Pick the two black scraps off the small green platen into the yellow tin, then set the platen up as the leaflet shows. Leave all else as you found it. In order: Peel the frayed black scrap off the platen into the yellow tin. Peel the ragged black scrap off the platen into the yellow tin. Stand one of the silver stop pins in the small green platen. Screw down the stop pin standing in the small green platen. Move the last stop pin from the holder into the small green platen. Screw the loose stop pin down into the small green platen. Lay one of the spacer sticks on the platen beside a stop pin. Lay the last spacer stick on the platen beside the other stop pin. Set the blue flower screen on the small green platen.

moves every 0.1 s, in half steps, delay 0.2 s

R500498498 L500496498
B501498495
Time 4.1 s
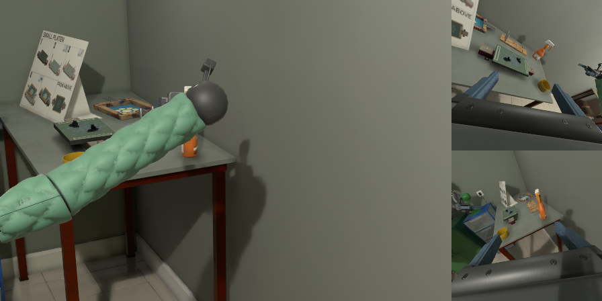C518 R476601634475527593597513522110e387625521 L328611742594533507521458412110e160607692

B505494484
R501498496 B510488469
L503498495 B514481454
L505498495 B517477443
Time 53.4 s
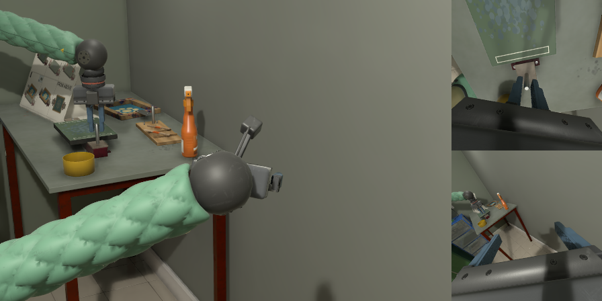C518 R507601525516527595597513480110e379625460 L407643726501600499597500522018e288555756

L500496498500412500500
L498496498500456500500
L498496498500488500500
hold
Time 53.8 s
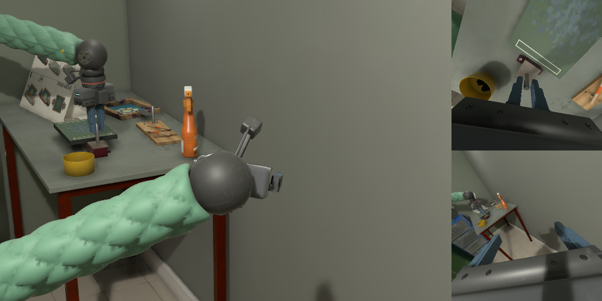C518 R507601525516527595597513480110e379625460 L407643726501600500560500580018e287558755

hold
L500496498500546500482
L498496498502592500500
L498496498502606498500
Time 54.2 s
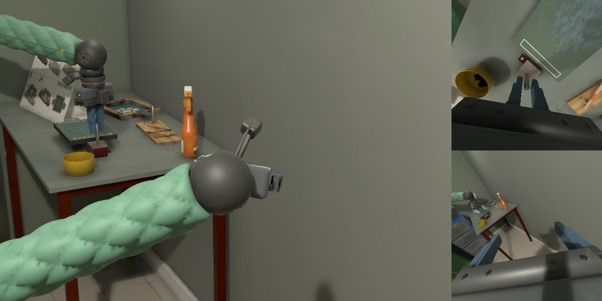C518 R507601525516527595597513480110e379625460 L407643726500600499562500578018e288558755

L498496498502606500500
L498496498502608500500
L498496498502608498500
L498496498502606498500
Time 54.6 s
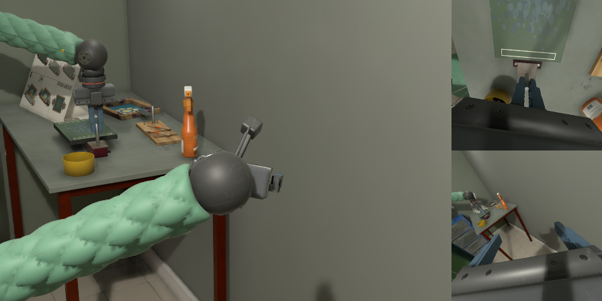C518 R507601524516527595597513480110e379625460 L407643726500600500598500520009e289555756

L498496498502608498500
L498496498502608498500
L498496498502604498500
L498496498502606498500
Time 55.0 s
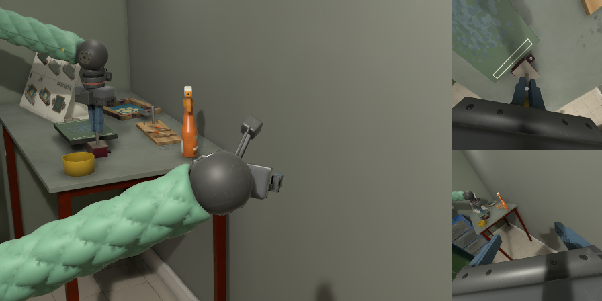C518 R507601524516527595597513480110e379625460 L407643726500600499581500441009e290552757

L498496498501608496500
L498496498499608496500
L498496498499610496500
L498496498499606496500
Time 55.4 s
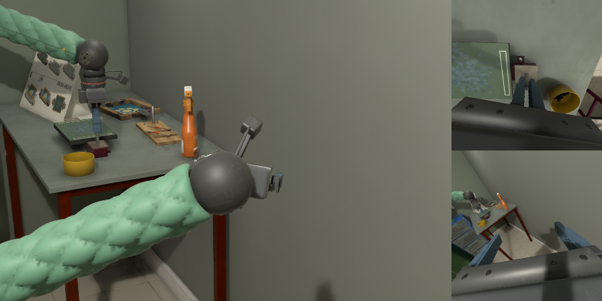C518 R507601524516527595597513480110e379625460 L407643726499600500503500400009e291550758

L498496498499608496500
L498496498499606496500
L498496498499606496500
L498496498497608496500
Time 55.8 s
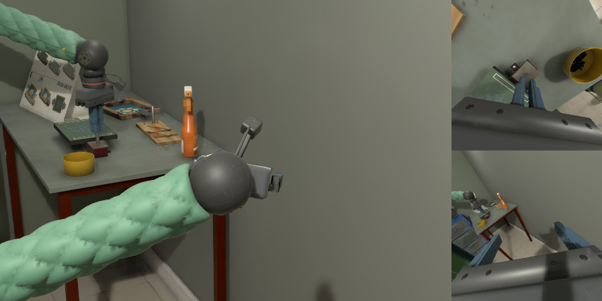C518 R507601524516527595597513480110e379625460 L407643726499600501429500429009e292548758

L498496500498608498500
L498496500498608498500
L498496500498606498500
L498496500498608498500
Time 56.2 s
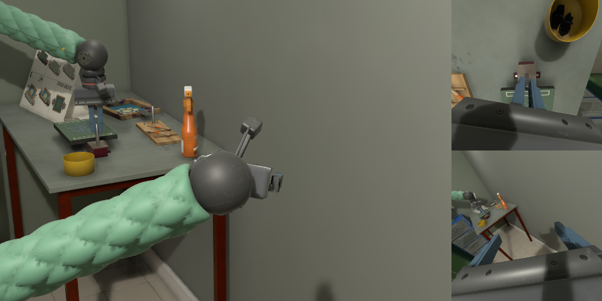C518 R507601524516527595597513480110e379625460 L407643726500600501400500503009e292546759

L498496500498608498500
L498496500498604500500
L498496500500608500500
L498496498500606500500
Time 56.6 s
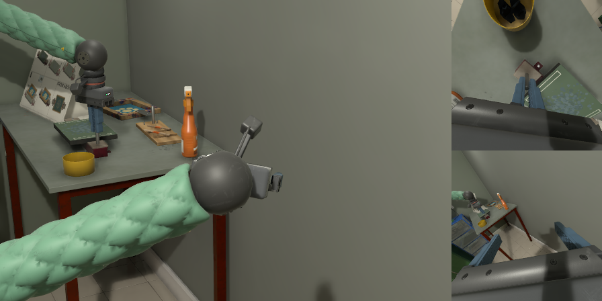C518 R507601525516527595597513480110e379625460 L407643726500600500434500575009e293545759

L498496498500606500500
L498496498500588500500
L498496498500546500500
hold
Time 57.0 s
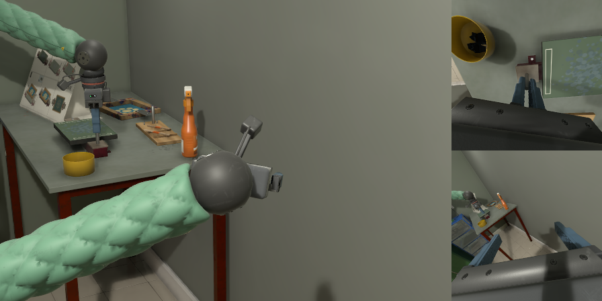C518 R507601525516527595597513480110e379625460 L407643726500600500506500600009e293544759

hold
L498496498500454500510
L498496498500410500509
L498496498498394500500
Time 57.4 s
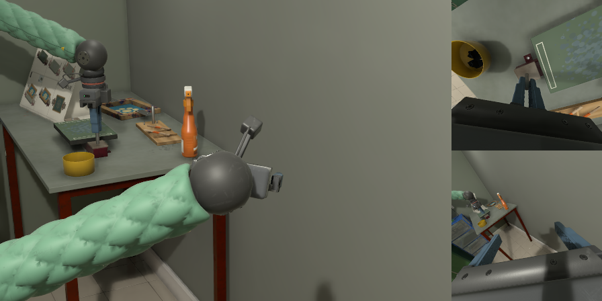C518 R507601525516527595597513480110e379625460 L407643726500600500514500599009e293544759

L500496498498392500500
L500496498500392500500
L500496498500392500500
L498498498500392500500
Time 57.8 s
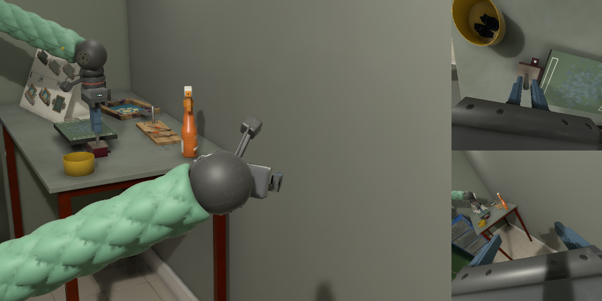C518 R507601525516527595597513480110e379625460 L407643726500600499447501585018e293545759

L498496498500392500500e508510499
L498496498498394500500
L500496498498394500500
L500496498500394500500
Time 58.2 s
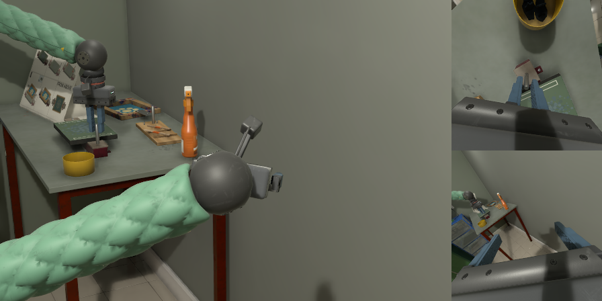C518 R507601525516527595597513480110e379625460 L407643726501600500400501509018e292546759

L500496498500392500500
L497498496500394500500
L498496498500392500500
L498496498498394500500
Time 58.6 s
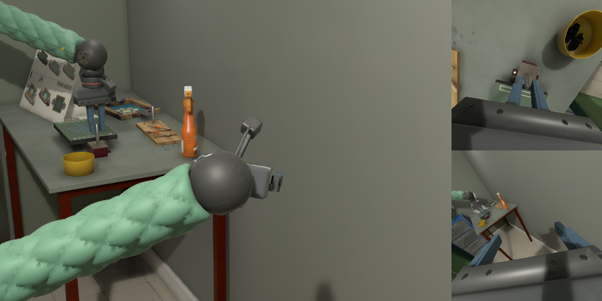C518 R507601525516527595597513480110e379625460 L407643726501600500425500434018e291547759

L500496498498392500500
L500496498500392500500
L498496498500394502500
L498498498500392502500
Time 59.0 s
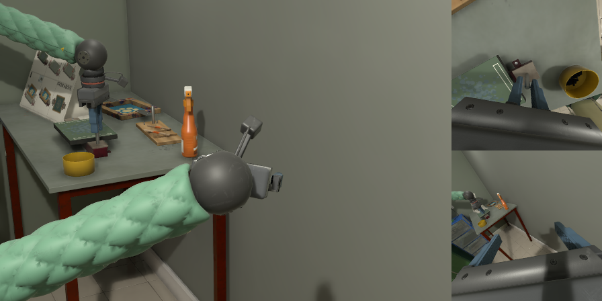C518 R507601525516527595597513480110e379625460 L407643726501600499497499400018e291549758

L498496498500394500500
L498496498500394500500
L500496498500394500500
L498498498500392500500
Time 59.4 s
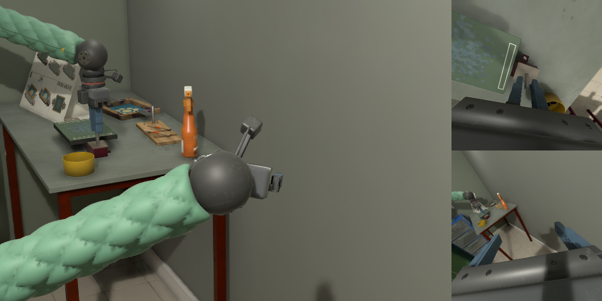C518 R507601525516527595597513480110e379625460 L407643726500600500570499429018e290551757

L498496498500392500500
L500496498498392500500
L500496498498394500500
L498496498500392502500
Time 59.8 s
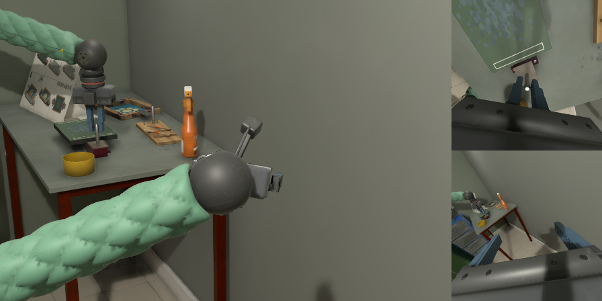C518 R507601525516527595597513480110e379625460 L407643726501600500600499493018e289554757

L498498498500394502500
L500496498500416500500
L497498496500456500500
L498496498500486500500
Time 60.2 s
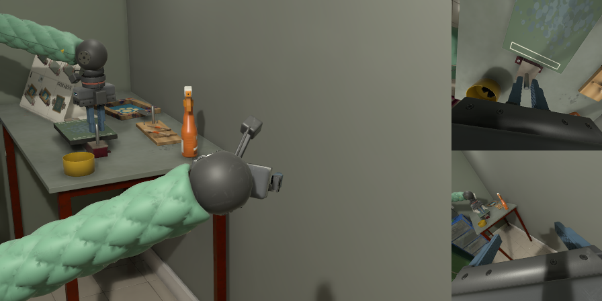C518 R507601525516527595597513480110e379625460 L407643726500600500568500573018e288558755

hold
hold
L498496498502546500482
L498496498502592500500
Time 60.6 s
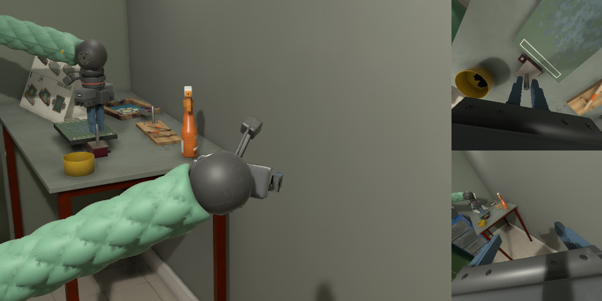C518 R507601525516527595597513480110e379625460 L407643726500600500559500581018e287558755

L500496498500606498500
L500496498500606498500
L497496496502608500500
L497496496500608498500
